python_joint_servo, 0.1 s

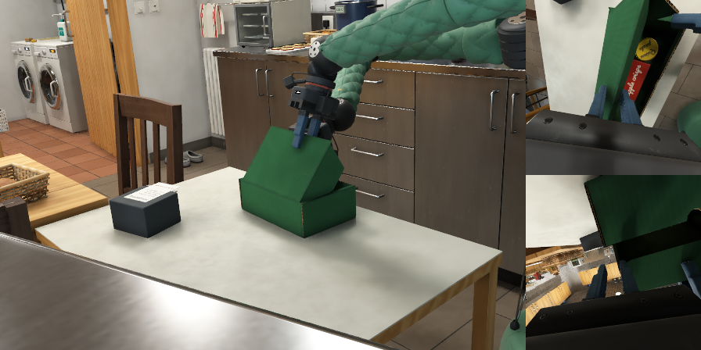R joints 70 86 -89 126 -8 -36 98, 735 -467 121, 97 9 -24, -8 99 7, 24. L joints 111 -7 -110 82 -92 71 4, 775 -325 173, 42 3 -91, -90 -7 -42, 25. Torso joints 510. Camera 1503 698 529, -49 -81 -32, -84 54 -8
right.servo_j([1.228, 1.494, -1.545, 2.206, -0.136, -0.625, 1.716])
right.gripper.move(0.024)
left.servo_j([1.939, -0.118, -1.923, 1.438, -1.602, 1.243, 0.074])
left.gripper.move(0.025)
torso.move(0.510)

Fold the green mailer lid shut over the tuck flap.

right.servo_j([1.285, 1.534, -1.524, 2.173, 0.198, -0.558, 1.447])
right.gripper.move(0.022)
left.servo_j([1.948, -0.121, -1.949, 1.471, -1.654, 1.225, 0.129])
left.gripper.move(0.023)
